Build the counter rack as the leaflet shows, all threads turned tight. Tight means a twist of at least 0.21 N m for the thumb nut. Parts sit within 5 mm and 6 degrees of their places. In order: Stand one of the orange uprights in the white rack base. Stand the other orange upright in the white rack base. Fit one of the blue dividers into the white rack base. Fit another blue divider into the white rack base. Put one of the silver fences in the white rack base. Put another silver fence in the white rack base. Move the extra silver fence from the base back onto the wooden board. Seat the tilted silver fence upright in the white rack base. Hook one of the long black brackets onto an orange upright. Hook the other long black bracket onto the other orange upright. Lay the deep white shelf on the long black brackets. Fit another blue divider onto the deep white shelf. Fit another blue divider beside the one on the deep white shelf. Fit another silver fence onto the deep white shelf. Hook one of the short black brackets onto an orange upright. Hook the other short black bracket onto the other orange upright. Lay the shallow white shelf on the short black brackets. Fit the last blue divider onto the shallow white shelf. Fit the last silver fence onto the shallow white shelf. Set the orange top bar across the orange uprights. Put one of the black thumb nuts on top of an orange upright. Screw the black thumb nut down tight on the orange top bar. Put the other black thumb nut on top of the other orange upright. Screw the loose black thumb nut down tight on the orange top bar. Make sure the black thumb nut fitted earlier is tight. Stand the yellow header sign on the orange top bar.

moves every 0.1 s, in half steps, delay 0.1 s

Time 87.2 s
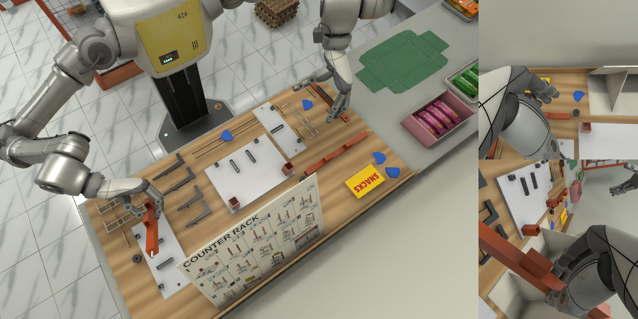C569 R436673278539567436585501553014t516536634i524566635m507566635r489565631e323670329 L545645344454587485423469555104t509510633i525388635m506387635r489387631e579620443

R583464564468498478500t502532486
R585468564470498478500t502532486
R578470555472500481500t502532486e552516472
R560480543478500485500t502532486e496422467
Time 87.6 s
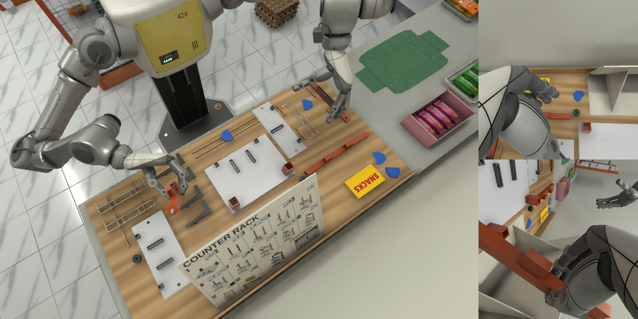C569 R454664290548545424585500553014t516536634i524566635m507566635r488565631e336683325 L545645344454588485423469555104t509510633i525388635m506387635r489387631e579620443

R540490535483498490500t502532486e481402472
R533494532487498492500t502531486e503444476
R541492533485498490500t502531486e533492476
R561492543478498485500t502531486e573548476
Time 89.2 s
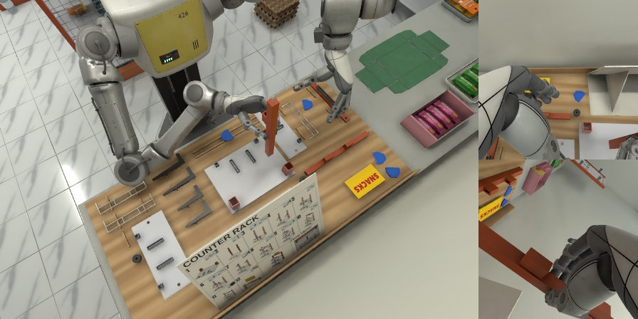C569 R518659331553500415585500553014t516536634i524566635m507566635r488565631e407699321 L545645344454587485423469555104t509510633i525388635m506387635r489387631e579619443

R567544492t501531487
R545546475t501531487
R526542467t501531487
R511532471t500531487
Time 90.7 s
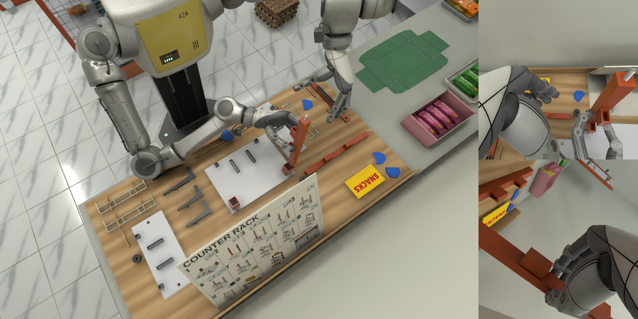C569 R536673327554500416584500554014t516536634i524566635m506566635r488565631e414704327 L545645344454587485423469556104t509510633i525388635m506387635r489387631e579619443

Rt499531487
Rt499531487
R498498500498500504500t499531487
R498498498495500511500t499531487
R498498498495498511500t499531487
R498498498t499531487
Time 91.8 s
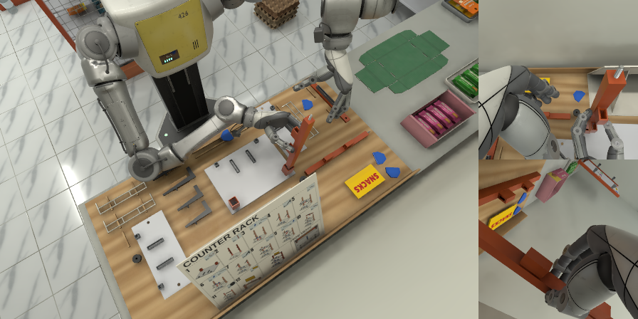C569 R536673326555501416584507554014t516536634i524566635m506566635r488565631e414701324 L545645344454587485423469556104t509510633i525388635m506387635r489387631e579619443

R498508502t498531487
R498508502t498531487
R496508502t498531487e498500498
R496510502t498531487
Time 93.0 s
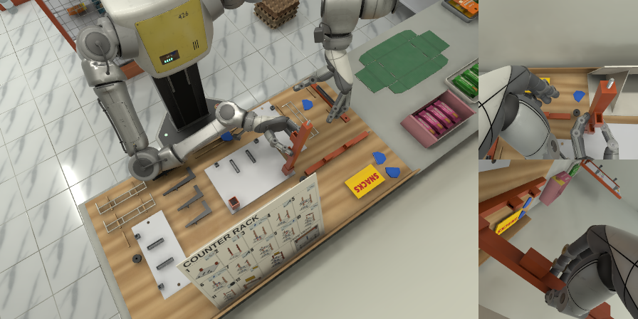C569 R536680326555501416584506555014t516536634i525566635m506566635r488565631e412704326 L545645344454587485423469556104t509510633i525388635m506387635r489387631e579620443

R498510502t497530487
R498508502t497530487
R498508502t497530487
R496508500t497530487
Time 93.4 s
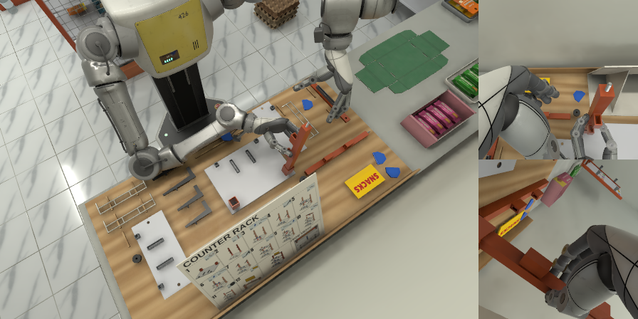C569 R536683326555501416584506554014t516536634i526566635m506566635r488565631e412706327 L545645344454587485423469556104t509510633i525388635m506387635r489387631e579620443

R496510500t497530487
R496510500t497530487
R498508502t497530487
R498508502t497530487
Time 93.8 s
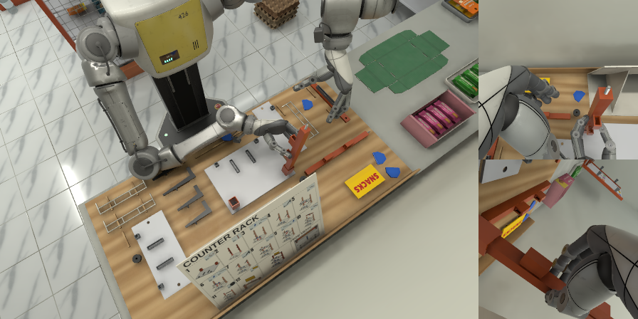C569 R536685326554501416584506554014t516536634i526566635m506566635r488565631e411707329 L545645344454587485423469556104t509510633i525388635m506387635r489387631e579620443

R498508502t497530487
R496508500t497530487
R496508500t497530487
R496510500t496530487r501494497
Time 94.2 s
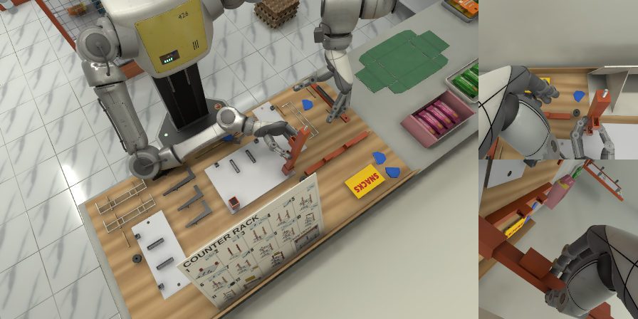C569 R536688326555501416584506555014t516536634i526566635m506566635r488565631e410709330 L545645344454587485423469556104t509510633i525388635m506387635r489387631e579620443

R498508502t496530487
R498504502t496530487
Rt496530487r500495498
Rt496530487
Rt496530487
Rt496530487
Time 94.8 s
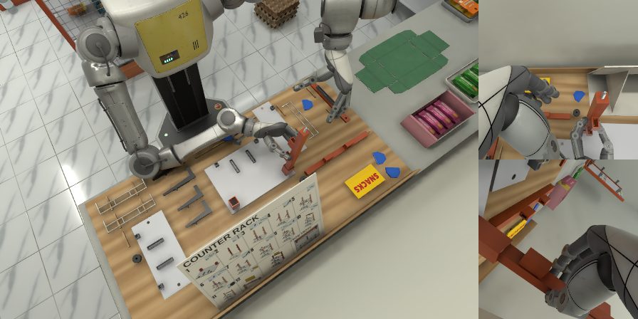C569 R536689326555501416584506554014t516536634i526566635m506566635r489565631e410710331 L545645344454587485423469556104t509510633i525388635m506387635r489387631e579620443

Rt496530487
Rt496530487
Rt496530487
Rt496530487
Rt496530487
R496498500t497522492i498488496m500495498r500497499
Rt499506498i499496499m500498499r500499500
Rt500499500i500501500m500501500r500501500
hold
Ri500501500m500501500r500501500
Rt500500499i500501500m500501500r500501500
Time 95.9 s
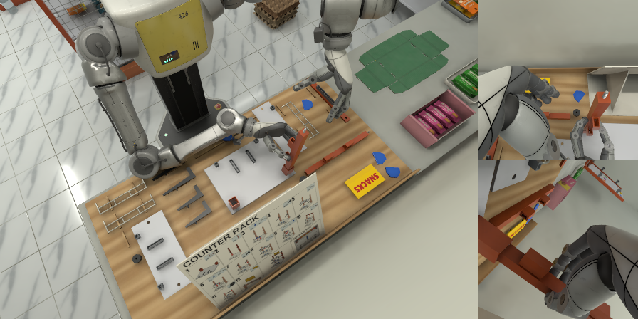C569 R536689326555501416584506554018t516533634i525568636m506567635r489566631e409710331 L545645344454587485423469556104t509510633i525388635m506387635r489387631e579620443

Rt500497500i500503500m500504500r500504500
Rt499494500i500507500m500506500r500507500
Ri500505500
hold
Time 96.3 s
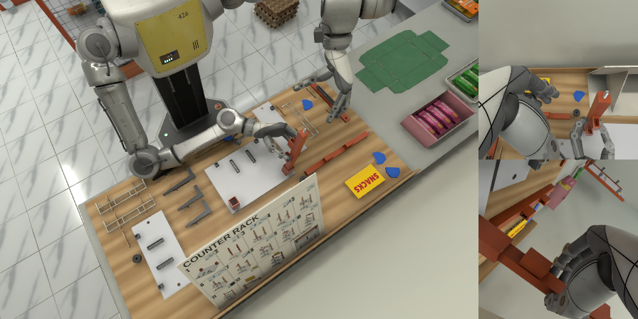C569 R536689326555501416584507554024t515531634i525571636m506571635r489570631e409710330 L545645344454587485423469556104t509510633i525388635m506387635r489387631e579620443

Rt500499500r500502500
hold
hold
hold
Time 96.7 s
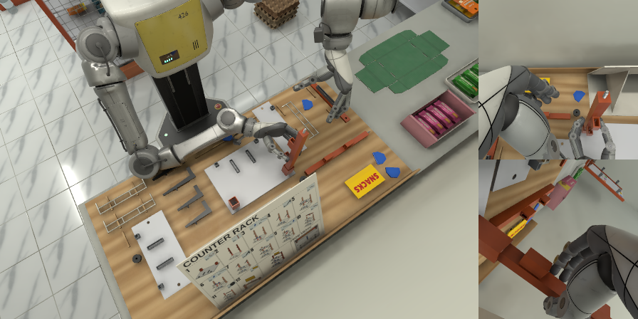C569 R536689326555501416584507554030t515527634i525574636m506574635r489574631e410710330 L545645344454587485423469556104t509510633i525388635m506387635r489387631e579620443

hold
R486484520502504500500 L504482500500502496500t500498501i500502501m500502500r500502500
R473468539506506499500 L514474500501506494500t501495501i500505501m500506500r500506500
R460454548513512495500 L530506497501510488500t501492500i500509500m500509500r500509500
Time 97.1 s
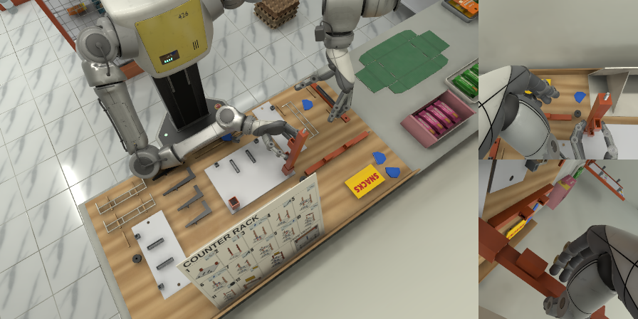C569 R534687328553502415585506553030t515527634i525574636m506574635r489574631e410710331 L546643344455588485423470556104t509509633i525389635m506388635r489388631e579619443

R451450545519520494500 L549552496502514484500t502490500i500508499m500510500r500510500
R500502496500500500500 L494490501500498504500t502490500m500510500r500510500
R500498500500500500500 Lt502490500i500505499m500511500r500510500
R496494502 Lt502490500i500508500m500511500r500511500
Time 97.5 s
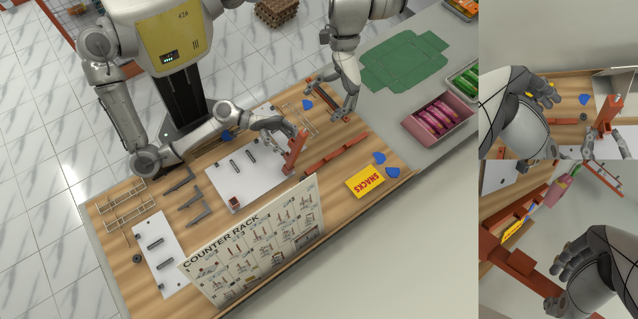C569 R532686330552503415585505552030t515527634i525574636m506574635r489574631e410710331 L548643344456589487424471559080t511497634i525399635m506401635r489401631e579620443

Lt502489500i500510500m500511500r500511500
L500500498t502489500i500511500m500511500r500511500
R500500500 Lt502490500i500511500m500511500r500511500
Re499486488 Lt502491500i500511500m500511500r500511500
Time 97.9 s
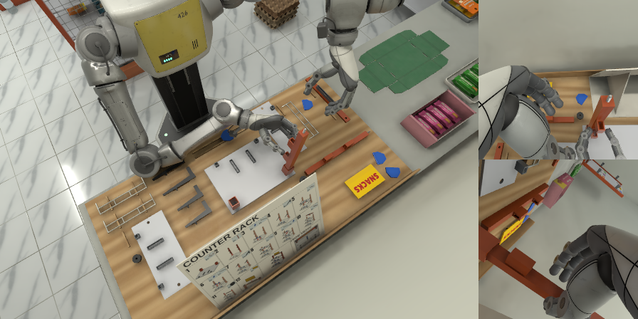C569 R532685330552503415585505552030t515527634i525574636m506574635r489574631e410710331 L547642344456589486424471558057t513485634i525410635m506413635r489413631e579619443

Re500478480 Lt501491500i500511500m500505500r500505500
Re501478478 Lt501493500i500506500m500505500r500505500
Lt500498500i500504500m500504500r500504500
Lt500498500i500503500m500503500
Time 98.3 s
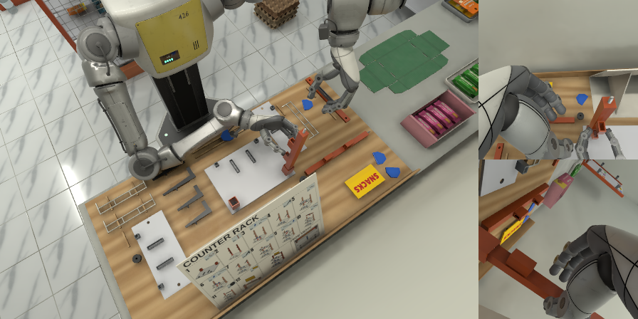C569 R533686330552503415585505552030t515527634i525574636m506574635r489574631e411707328 L548643344456589487424471558035t514474634i525423635m506423635r489422631e579619443

Lt500498500
Lt500497500i500502500
Re501492494 Lt500494499i500504499m500502499
Re501466470 Lt500501500i500501500m500501500
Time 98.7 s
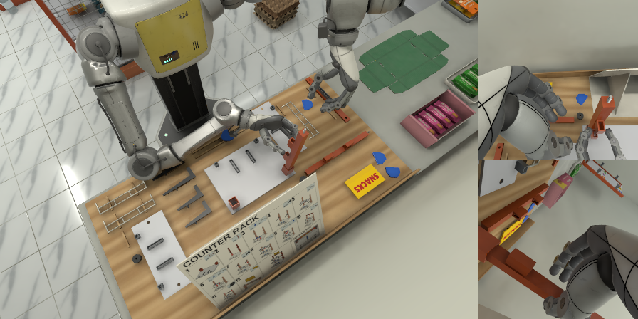C569 R532685330552503415585505552030t515527634i525574636m506574635r489574631e410706327 L548643344456589487424471558029t515472634i525426635m506426635r489426631e579619443

Re504436450 Lt500502500m501500500
Re509418443 Li500498501m500499501
Re512414447 Lm500499500
Re515412453
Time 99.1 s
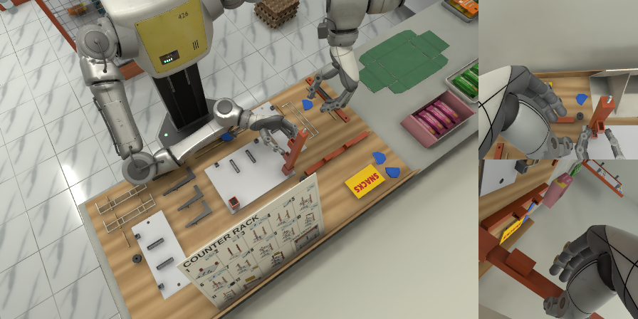C569 R532686330552502415585505552030t515527634i525574636m506574635r489574631e411695319 L548643344456589487424471558030t515472634i525426635m507426635r489426631e579619443

Re514420463
hold
hold
hold
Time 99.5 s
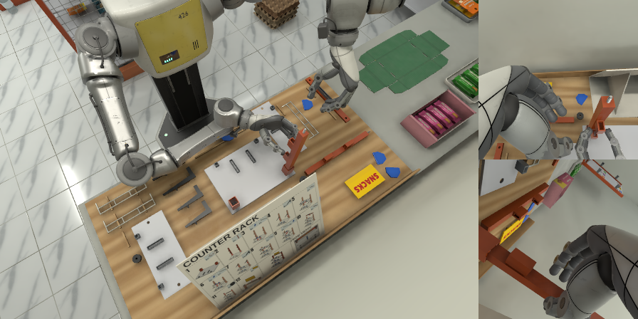C569 R532686330552503415585505552030t515527634i525574636m506574635r489574631e414681312 L548643344456589487424471558030t515473634i525426636m507426635r489426631e579619443

hold
R484492518502502498500 L504484500500502498500
R470484531506508499500e507506505 L514476500501504494500
R459464522512516497500e510498501 L528508499501508488500
R457444503519522496500 L543554497502512484500
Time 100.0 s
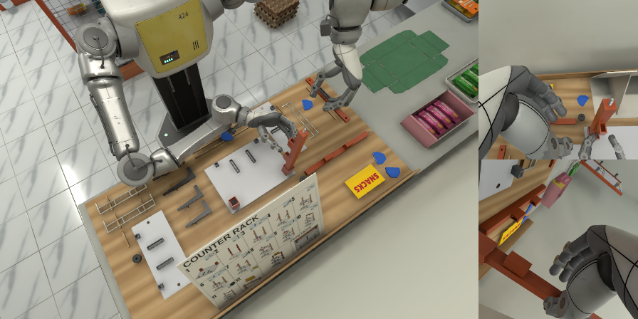C569 R530685332551504414586504551030t515527634i525574636m506574635r489574631e414682312 L549641344457589487424472559030t515473634i525426636m507426635r489426631e579618443

R457430487523526497500 L553582496500514482500
R459424475525528497500 L553590496500516482500
R457420469525530495500 L549592496500516480500
R457420467525530495500e523470497 L547592495502514480500
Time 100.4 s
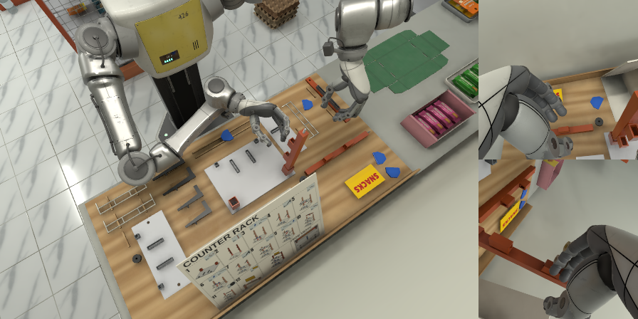C569 R521673332537515409593496537030t515527634i525574636m506574635r489574631e417679312 L559653343466594491427480565030t515473634i525426636m507426635r489426631e580624446

R458420463525530495500 L547592497502514480500
R460420461525530495500 L547592497500516480500
R460420459525530495500 L547594497500516480500
R459424457525530497500 L545594497500514480500
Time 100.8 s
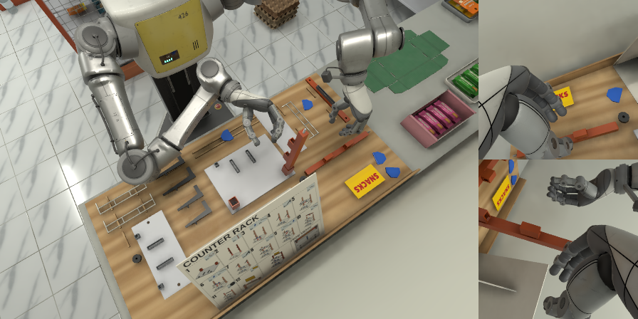C569 R511656323517534407598487513030t515527634i525574636m506574635r489574631e421673311 L572675342481598497434489574030t515473634i525426636m507426635r489426631e582632448

R457426455525532497500 L541592497500514480500
R453428452525532495500 L534586498500514482500
R451430450525530495500e496436481 L526576499500512484500
R450436448525530495500e454380459 L516564500500510486500
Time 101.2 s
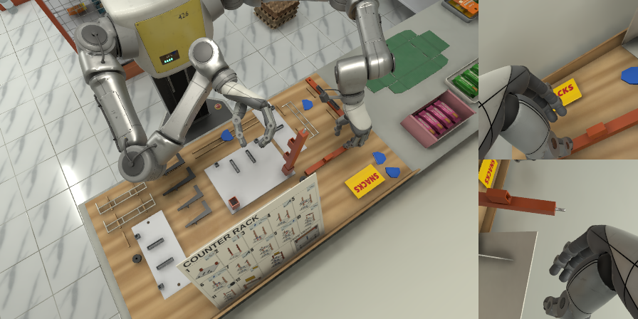C569 R502642314498550414598484489030t515527634i525574636m506574635r489574631e426665311 L582695341494600499442497581030t515473634i525426636m507426635r489426631e582640449

R446438446525530495500e429358456 L506550501
R440444443525530495500e425382467 L498534500500502496500
R440452441525528495500e432410482 L496518502
R441460437527528495500e437434489
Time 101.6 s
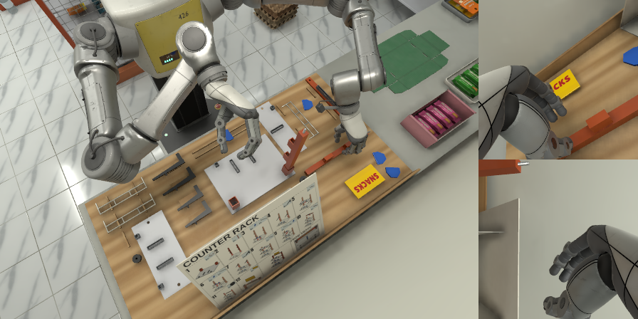C569 R491630302482565426592485465030t515527634i525574636m506574635r489574631e414640303 L584707341500600499446501584030t515473634i525426636m507426635r489426631e582644449

R439462437527528495500e434438493
R437464436525528495500e428430498 L498496500
R437464438523528495500e427426504 L498496500
R438466443523526495500e435434509
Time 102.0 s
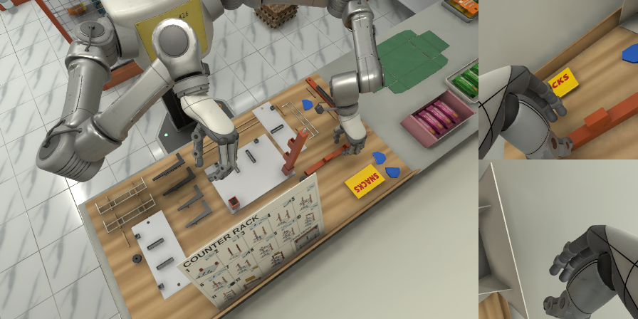C569 R478623290471578445583491444030t515527634i525574636m506574635r489574631e399625302 L584708341500600499446501584030t515473634i525426636m507426635r489426631e582645449

R447466450521522494500e446440512
R456468461517518496500e454444515
R465474472508510497500e462452516
R474478483502504498500e470466513
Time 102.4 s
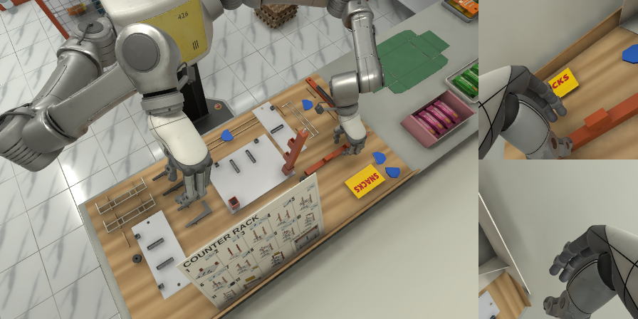C569 R467617279465586463572499430030t515527634i525574636m506574635r489574631e387611304 L584708341500600499445501584030t515473634i525426636m507426635r489426631e582645449

R483486492e483484506
Re496494502
R498500500
hold
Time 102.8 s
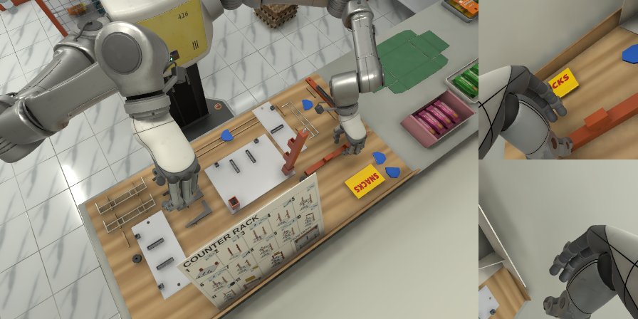C569 R463614277465587465570499429030t515527634i525574636m506574635r489574631e382606306 L584708341500600499445501584030t515473634i525426636m507426635r489426631e582645449

hold
hold
hold
R500500504 L496496500
hold
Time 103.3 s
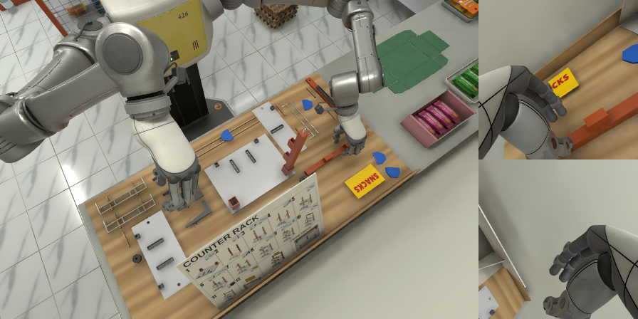C569 R463614277465587465570499429030t515527634i525574636m506574635r489574631e382606306 L584708341500600499445501584030t515473634i525426636m507426635r489426631e582645449

hold
hold
L500512502
L500528502
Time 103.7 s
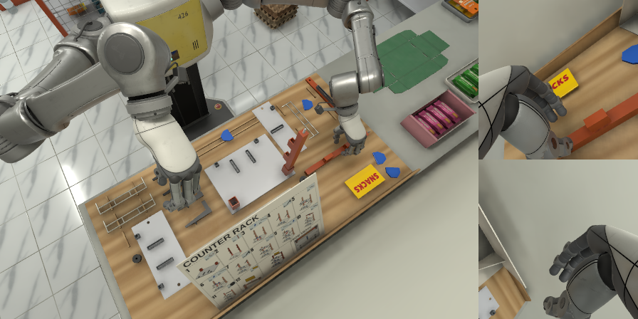C569 R464614277465587465570499429030t515527634i525574636m506574635r489574631e382606306 L584708341500600499445501584030t515473634i525426636m507426635r489426631e582645449

L500544502500502500500
L500550502
L498546502
L498534502
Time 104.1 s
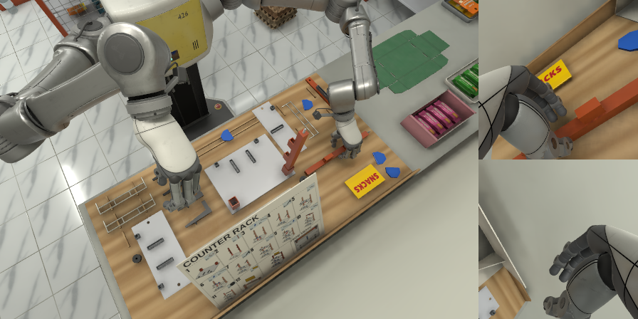C569 R464614277465587465570499429030t515527634i525574636m506574635r489574631e382606306 L585718341500600500446500584030t515473634i525426636m507426635r489426631e582649448

R496498502 L498524502
L498516502
hold
hold
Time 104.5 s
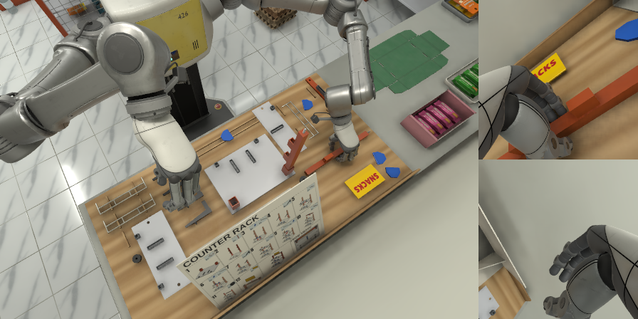C569 R464614277465587464570499429030t515527634i525574636m506574635r489574631e382606306 L585723341500600500446501584030t515473634i525426636m507426635r489426631e582652448

hold
Lt500497500i500504500m500503500r500503500
Lt501496500i500506499m500505500r500505500
Li500506499r500505500
Lt500497500i500505500m500505500r500505500
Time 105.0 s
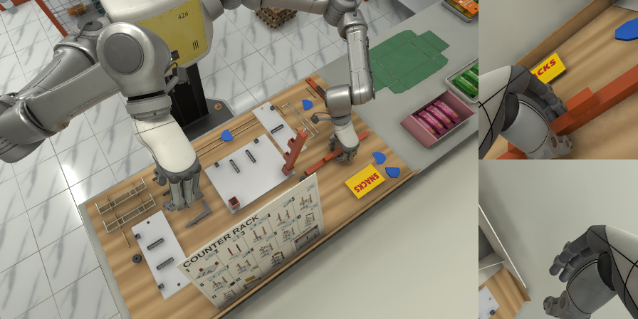C569 R464614277465587465570499429030t515527634i525574636m506574635r489574631e382606306 L585723341500600500446501584024t515470634i525430635m507430635r489430631e582652448

Lt500497500i500499500m500505500r500505500
Lm500505500r500505500
Lt500497501m500501500r500501500
Lt501490497i499508498m500503498r500502499
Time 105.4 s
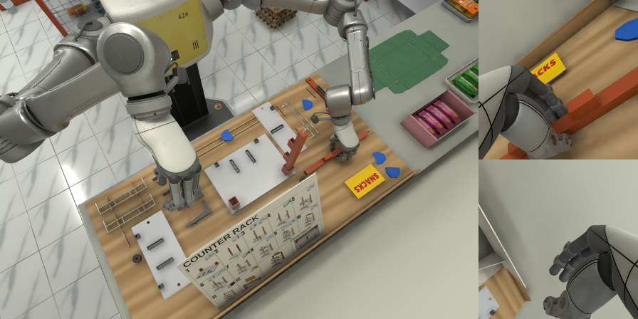C569 R464614277465587465570499429030t515527634i525574636m506574635r489574631e382606306 L585723341500600500446501584020t516468634i525430635m507434636r489434632e582652448

Lt502477492i499515496m500506497r500504499
Lt503468486i498519494m499510496r500505498
L498498500t503470487r500505498
Lt503469487i498517494m499510496r500506498
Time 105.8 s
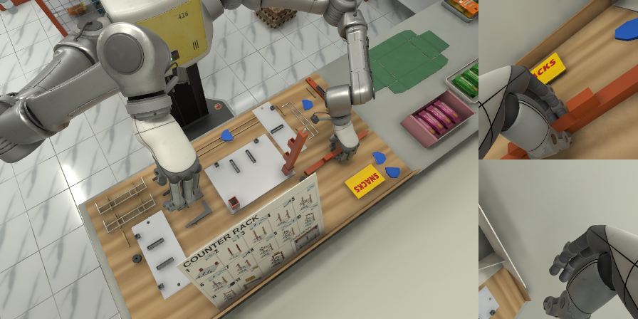C569 R464614277465587464570499429030t515527634i525574636m506574635r489574631e382606306 L585723341500600500446501584014t516465634i525435635m506435635r489435631e582652448

Lt503469487m500510496r500505498
Lt503469487
Lt503469487
L498482502t503469486
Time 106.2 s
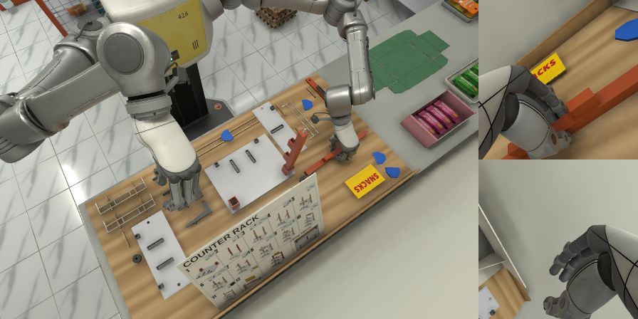C569 R464614277465587464570499429030t515527634i525574636m506574635r489574631e382606306 L585723341500600499446501584014t516465634i525435635m506435635r489435631e582652448

L498454502t503469486
L498422500t503469487
L498398500t503469487
L498386502t503469487
